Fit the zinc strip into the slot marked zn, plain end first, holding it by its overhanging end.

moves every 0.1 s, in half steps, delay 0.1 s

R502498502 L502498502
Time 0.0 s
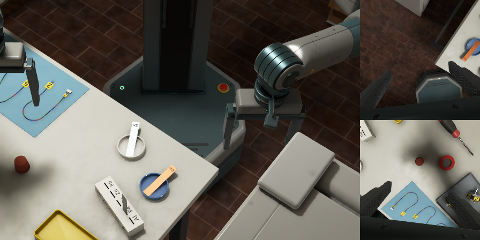C554 R411777459500600500400500496128e363723528 L554779436500600500400500495128e617727491

L497500507
L488502512498500500500
L471506523494502501500
L454510531490504501500
R501496504 L434516544486504502500
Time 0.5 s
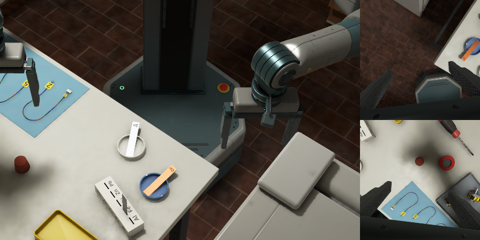C554 R411777458500600500400500496128e363723528 L551780437500600498400500495128e616728491

L416520557482506503500
L401526566480506503500
L393528571478508503500
R502498502 L389532571476508504500e455512481
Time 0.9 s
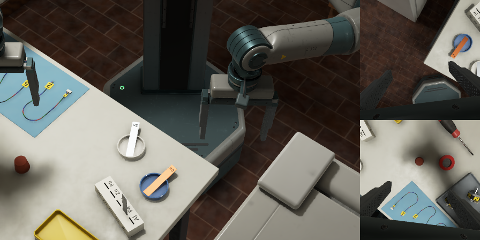C554 R410777459500600500400500496128e363723528 L536784447499599488400499499128e613731489

L388534574476508504500
L388536574476508502500
L390540573474508502500
L389540571474508502500
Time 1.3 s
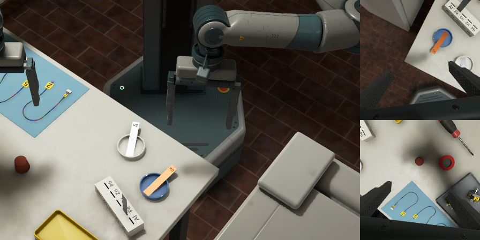C554 R411777459500600500400500496128e363723528 L517790458497596474400498503128e602732485

L391542571472508502500
L393544569472508502500
L397546566470510503500
L406544561472510502500e385526489
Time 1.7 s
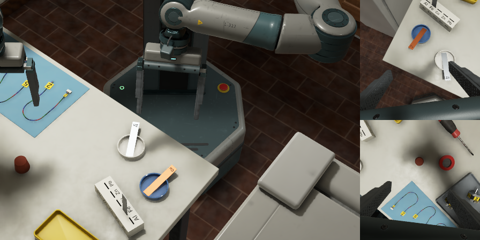C554 R410777459500600500400500496128e363723528 L499797470495591459400499508128e583737481

L419538553474508502500e392520494
L438532542480506501500
L458522531486504500500
L474514518
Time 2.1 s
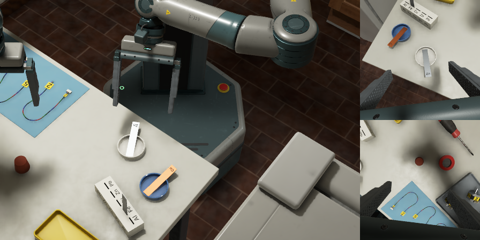C554 R410777459500600500400500496128e363723528 L486804478493584446401500512128e567740481

L489506510496502501500
hold
hold
hold
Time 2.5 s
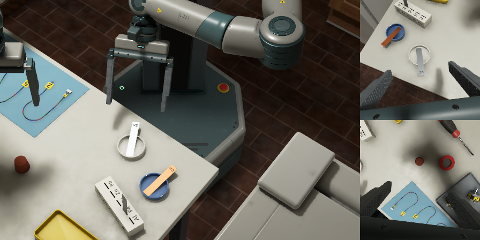C554 R411777458500600500400500496128e363723528 L483805480492583444401500514128e565741481

hold
hold
L504496501
hold
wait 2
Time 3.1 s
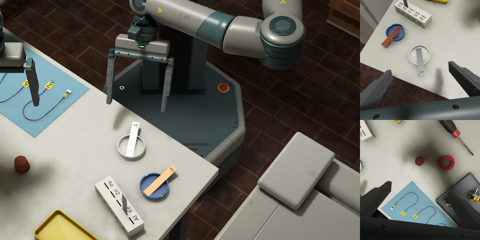C554 R410777459500600500400500496128e363723528 L484805480492583444401500514128e565741481

L503500504500500500460
L502506502500500500460
L500518500500500500460
L499536494500500500460
L499550492500500498464
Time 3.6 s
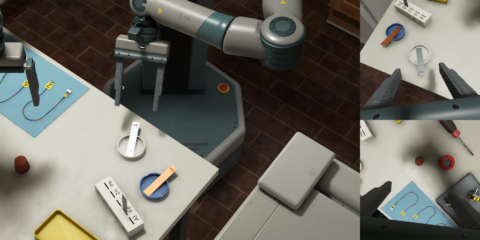C554 R410777459500600500400500496128e363723528 L484807479492583444401500514060e565742481

L500558490
L499558490
L500554490e502530502
L501548492
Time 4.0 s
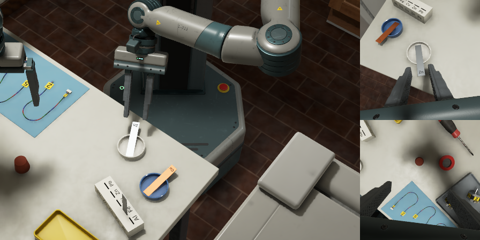C554 R410777458500600500400500496128e363723528 L483817477493583444401501513038e565749482

L501538494
L501530496
L502518498
hold
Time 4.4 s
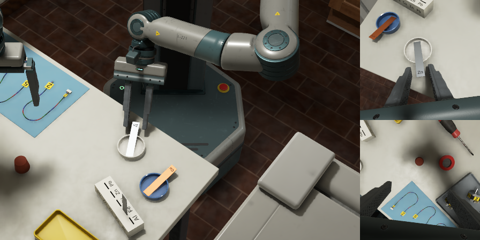C554 R410777459500600500400500496128e363723528 L483823476493583444401501514038e565752482

hold
L500498502498500500492
hold
hold
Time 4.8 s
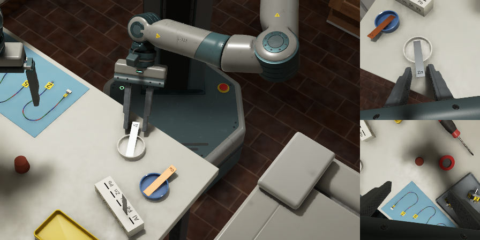C554 R410777459500600500400500496128e363723528 L483824476493583444401501514030e565752482

hold
L502498502500500500483
hold
hold
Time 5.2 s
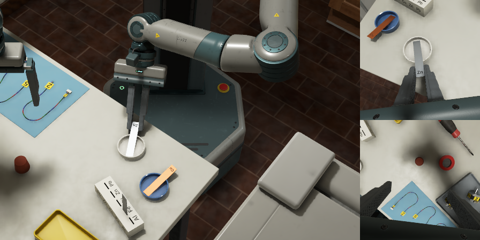C554 R410777459500600500400500496128e363723528 L483824476493582444401501514018e565752482

hold
L502498502500500502492
L502490502
L500482502
L500466502500500500500
L500452502
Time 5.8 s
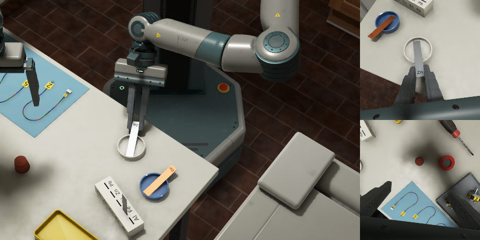C554 R411777458500600500400500496128e363723528 L483823476492582444401500514018e565751482

L502444502
L502442502e498460498
L502452502
L502462502
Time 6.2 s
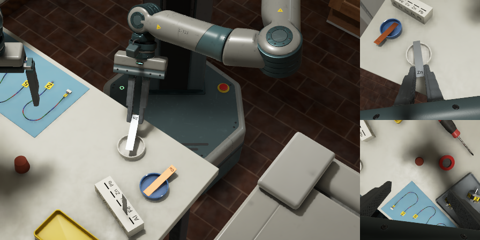C554 R410777458500600500400500496128e363723528 L483814476493582444401500514018e566745481

hold
L502488502
hold
hold
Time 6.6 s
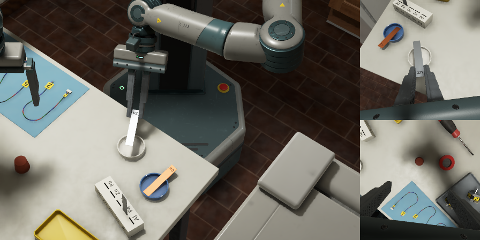C554 R410777459500600500400500496128e363723528 L483810476493583444401500514018e566743481

hold
L500498498501496504500
L499496492501490510500
L497494482503480520500
L496492474504472528500
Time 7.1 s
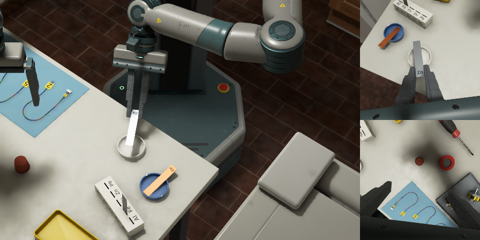C554 R410777459500600500400500496128e363723528 L483810475492583444401497510018e567745481

L495488464506464538500
L491484455507454547500
L490476445511446557500e548552507
L488470437516438564500e548556509
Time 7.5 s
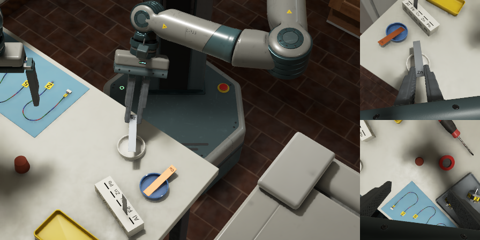C554 R411777458500600500400500496128e363722528 L481808469486583446404475488018e573752482

L486464433518434568500e548560511
L488460431523432569500e536560513
L486458431525432571500e526560514
L488458431529432569500
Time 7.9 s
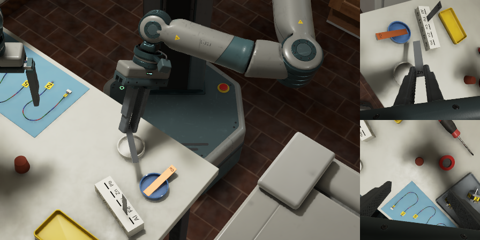C554 R411777458500600500400500496128e363723528 L478803457474582448432447450018e580762484

L486458431531434568500
L486458431533434568500e495578523
L486460431536434567500e467610535
L488464431538434567500e431636551
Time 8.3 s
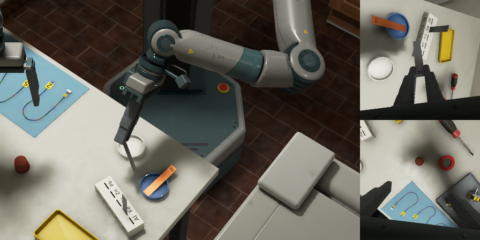C554 R411777458500600500400500496128e363723528 L476796445462579452480442421018e580774487

L488472431542436564500e398644564
L490480433544436562500e380622565
L492488436543442556500e380592561
L494494444540448549500e400556546
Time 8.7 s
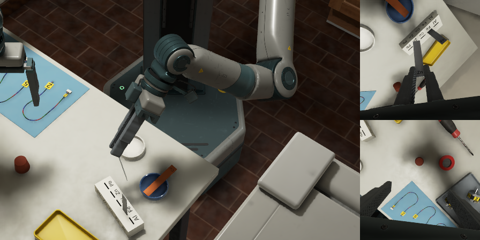C554 R410777459500600500400500496128e363723528 L473791434450575456529467410018e563795497

L493498455535456541500e428530531
L494500462529464532500
L496500470519476521500
L496498476510486513500
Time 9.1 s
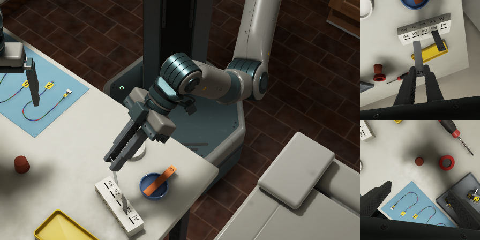C554 R411777458500600500400500496128e363723528 L472791426444572459555495417018e553798501

hold
L499496494
hold
hold
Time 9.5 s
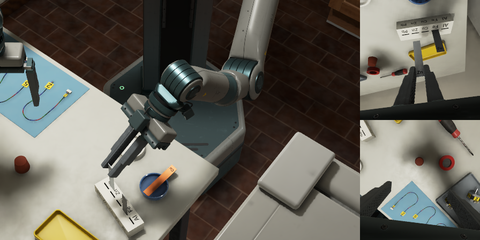C554 R410777459500600500400500496128e363723528 L471791423443571458559500419018e552798501

hold
L500504502
L501510504
L501520504
L503526504
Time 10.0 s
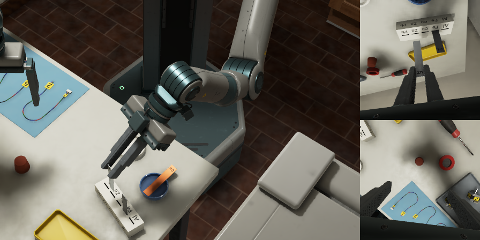C554 R410777459500600500400500496128e363723528 L471793423443571458559500419018e552799502

L503526504
L502524502
L502518502
L502516502
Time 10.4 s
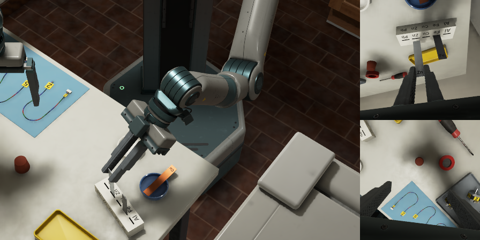C554 R410777459500600500400500496128e363723528 L471798423443571458559500419018e552802504

L501518504
L501520504
L501524504
L502526502
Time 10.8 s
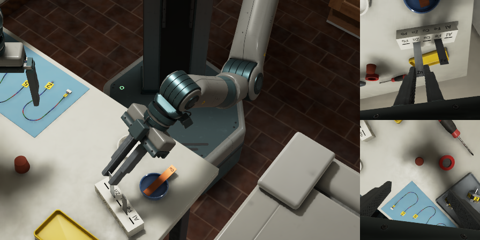C554 R410777459500600500400500496128e363723528 L471801423443571458559500419018e553804505

L502524502
L502520502
L502512502
hold
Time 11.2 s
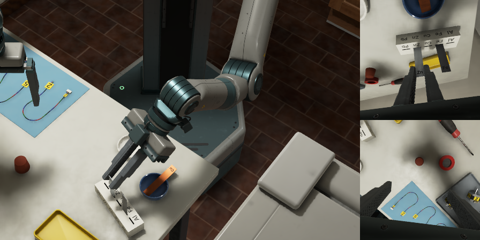C554 R410777459500600500400500496128e363723528 L471805423443571458559500419018e553806507

hold
L502500502500500500515
hold
hold
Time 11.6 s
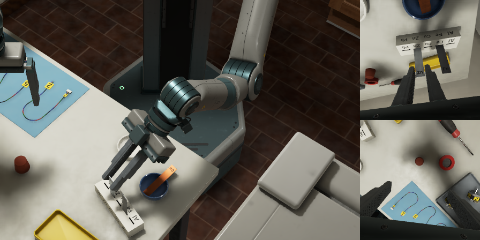C554 R410777459500600500400500496128e363723528 L471806423443571458559500419033e553806507

hold
hold
L505490507
L512482510e511494492
L521466517
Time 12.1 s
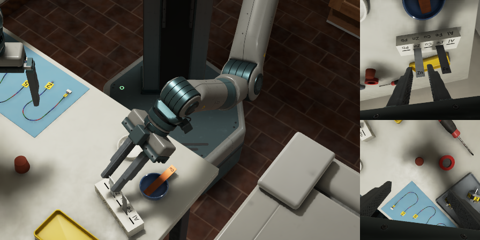C554 R410777459500600500400500496128e363723528 L471805424443571458559500419033e553806507

L530450522500500500510
L536432527
L539420529500502500516
L534418527e493474483
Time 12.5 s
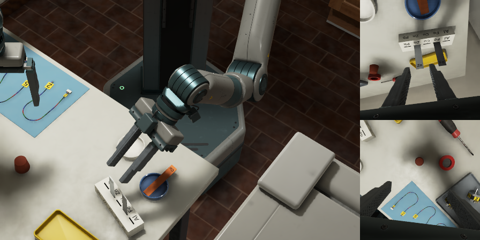C554 R411777459500600500400500496128e363723528 L477795427443570458559500419058e556804504

L528424522500500500505e483474484
L519442517e482478489
L514458512e486484490
hold
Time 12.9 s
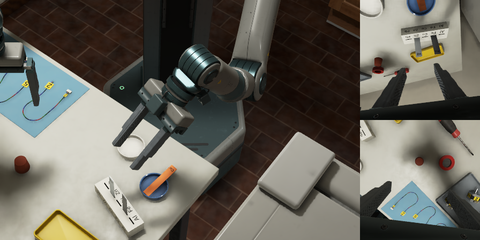C554 R410777459500600500400500496128e363723528 L480785430443570458559500419063e554801503

hold
L505494503
hold
hold
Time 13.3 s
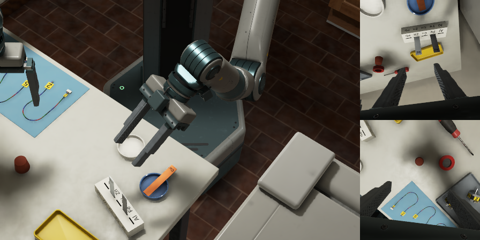C554 R410777458500600500400500496128e363723528 L481783430443571458559500419063e554800502

hold
hold
hold
hold
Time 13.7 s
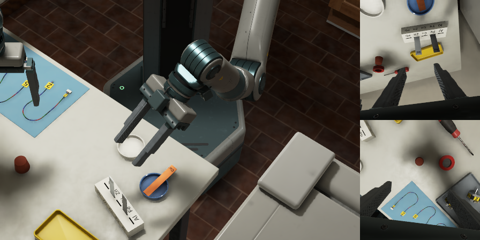C554 R410777458500600500400500496128e363723528 L481783430443571458559500419063e554800502

hold
hold
hold
hold
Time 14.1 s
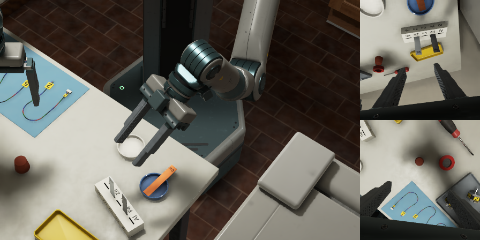C554 R410777459500600500400500496128e363723528 L481783430443571458559500419063e554800502

done
